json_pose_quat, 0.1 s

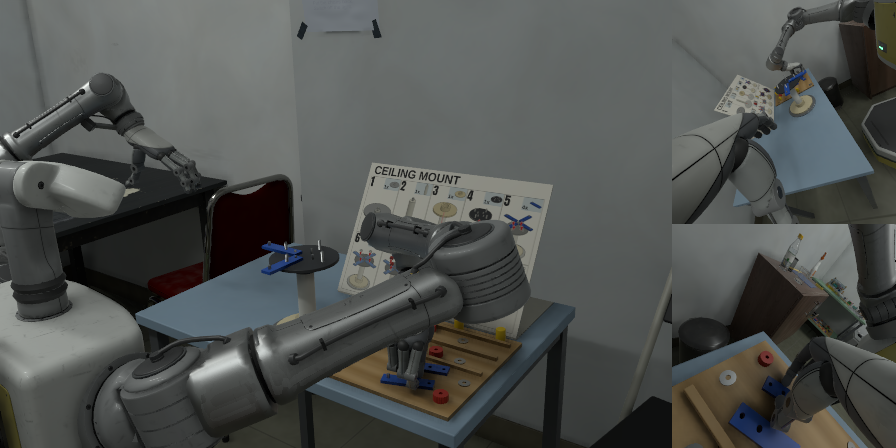R 525 -245 14, -1 0 -100, -92 -40 1, 6, tips 17 34 122, 18 66 123, 7 48 73, -11 45 65. L 509 449 234, 0 0 -100, -36 93 0, 104, tips 6 35 118, 25 -136 118, 7 -137 118, -12 -138 114. Base. Camera -252 -830 611, 68 66 -31, 68 -73 -5
{"right": {"position": [0.525, -0.245, 0.014], "rotation": [0.002, 0.837, -0.547, -0.002], "gripper": 0.006, "thumb": [0.017, 0.034, 0.122], "index": [0.018, 0.066, 0.123], "middle": [0.007, 0.048, 0.073], "ring": [-0.011, 0.045, 0.065]}, "left": {"position": [0.509, 0.449, 0.234], "rotation": [0.002, 0.182, -0.983, 0.002], "gripper": 0.104, "thumb": [0.006, 0.035, 0.118], "index": [0.025, -0.136, 0.118], "middle": [0.007, -0.137, 0.118], "ring": [-0.012, -0.138, 0.114]}, "base": [0.000, 0.000, 0.000]}

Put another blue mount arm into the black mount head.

{"right": {"position": [0.524, -0.245, 0.014], "gripper": 0.000, "thumb": [0.018, 0.046, 0.118], "index": [0.020, 0.057, 0.120], "middle": [0.007, 0.048, 0.071], "ring": [-0.011, 0.046, 0.063]}, "left": {"thumb": [0.006, 0.035, 0.117]}}
